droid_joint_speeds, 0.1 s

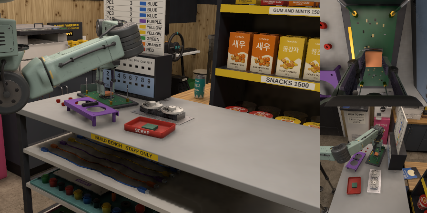R joints 18 108 -92 85 108 -90 -16, 736 247 49, 0 0 -100, 99 -12 0, 39. Torso joints 619. Base. Camera -123 -876 400, 69 66 -29, 70 -72 4

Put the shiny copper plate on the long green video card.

[0.01, -0.02, -0.01, 0.03, -0.02, 0.02, 0.02, 0.76, 0.000, 0.000, 0.000, 0.00]
